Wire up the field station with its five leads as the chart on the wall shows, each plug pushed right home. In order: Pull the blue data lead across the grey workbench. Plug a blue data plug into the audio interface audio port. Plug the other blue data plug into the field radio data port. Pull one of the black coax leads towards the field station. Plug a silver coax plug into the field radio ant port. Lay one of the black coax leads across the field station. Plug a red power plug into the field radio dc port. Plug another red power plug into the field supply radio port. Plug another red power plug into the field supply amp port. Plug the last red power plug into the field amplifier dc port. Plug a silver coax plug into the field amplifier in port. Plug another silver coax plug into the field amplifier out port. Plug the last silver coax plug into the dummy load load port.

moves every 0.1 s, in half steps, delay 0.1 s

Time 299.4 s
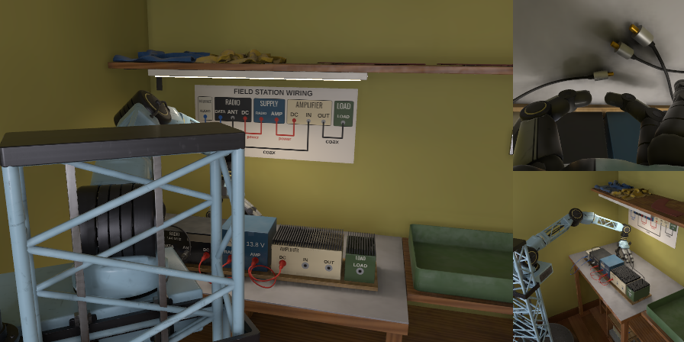C514 R477640636504597476597491477025t500475658i530624657m500523660r470624657e423534556

R500422529508574495500e525470495
R502436530507584497500m500501500
R502456523504588498500
R502470516502590497500
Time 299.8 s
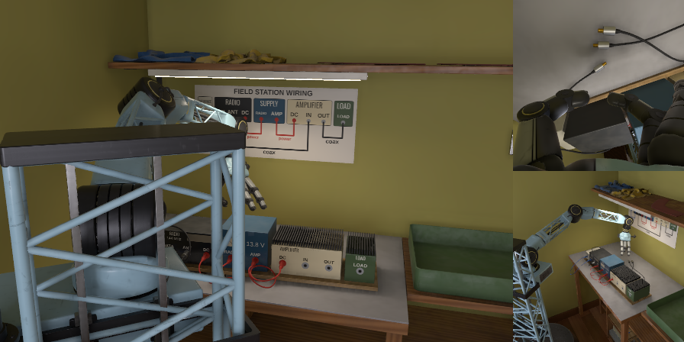C514 R477625642496598481574490433028t500473658i530624657m500525660r470624657e427530556

R500484507501590498500
R498496503502590501500
R499500502502594501500
R499500502502596501500
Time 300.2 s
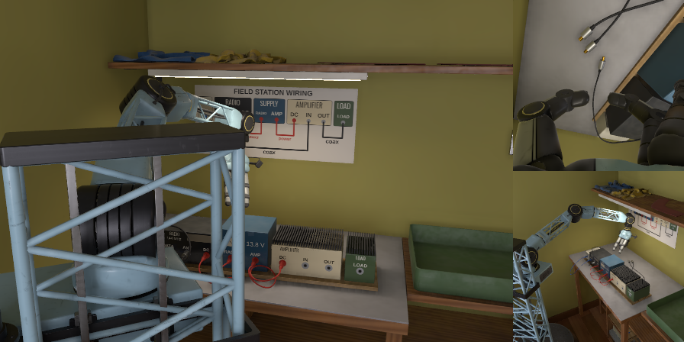C514 R477621644488599489514491401029t500473658i530624657m500525660r470624657e427528555

R500500500503596499500
R500502500503594499500
R498502499503592499500
R500504500501590498500
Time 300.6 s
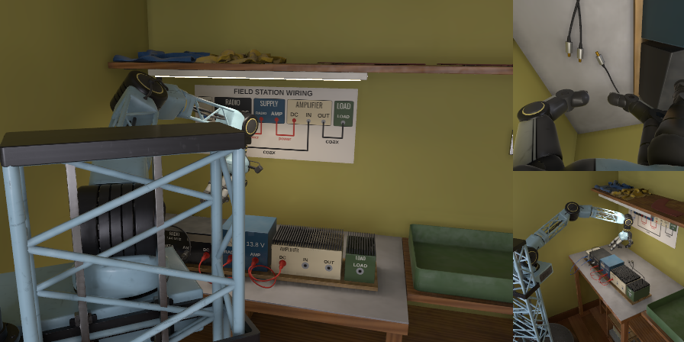C514 R476622645484599502444493417029t500473658i530624657m500525660r470624657e421525553

R500504500501588498500
R497508501501586498500
R498510499503584499500
R499514497503584499500
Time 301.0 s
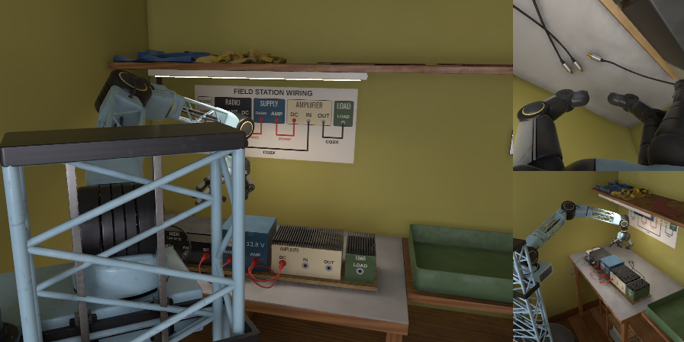C514 R476623645490599512404494471029t500473658i530624657m500525660r470624657e411525551

R501518496504584498500
R499522494505582496500
R499524494505578496500
R500524493506574494500
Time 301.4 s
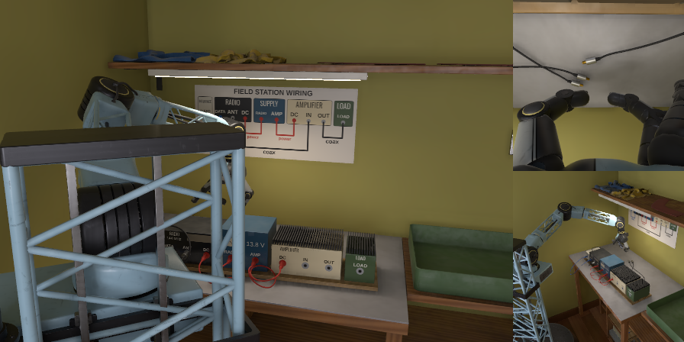C514 R477626644502598518406495534029t500473658i530624657m500525660r470624657e400530550

R500526493506570494500
R499526494504568493500
R502526494502568494500
R502536494502568494500
